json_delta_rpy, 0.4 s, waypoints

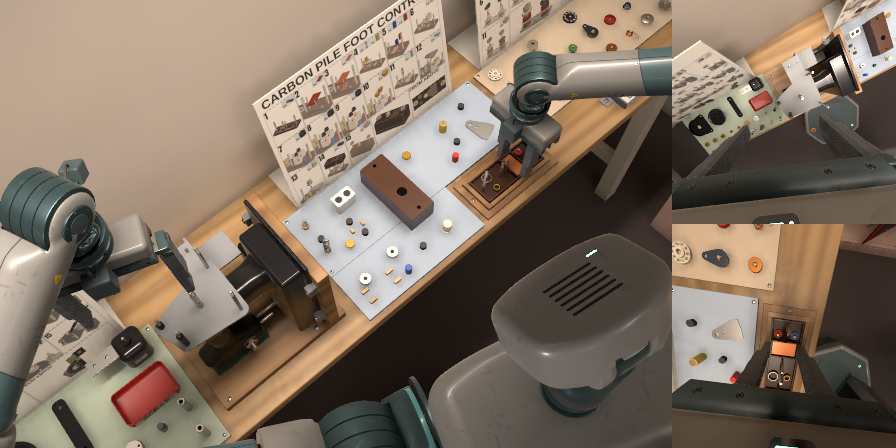R 551 -236 28, 0 0 -100, -94 -34 0, 50. L 361 451 400, 0 0 -100, 0 -100 0, 128. Base. Camera -54 238 1260, 44 -7 -90, -33 -94 -9

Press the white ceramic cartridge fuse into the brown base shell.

{"right": {"position": {"x": 1.9, "y": 26.3, "z": 51.6}, "rotation": {"roll": 0.0, "pitch": 0.1, "yaw": 4.4}}, "left": {"position": {"x": 0.3, "y": -0.2, "z": 0.0}}, "base": {"forward": -0.1, "left": 0.0, "turn_left": 0.0}}
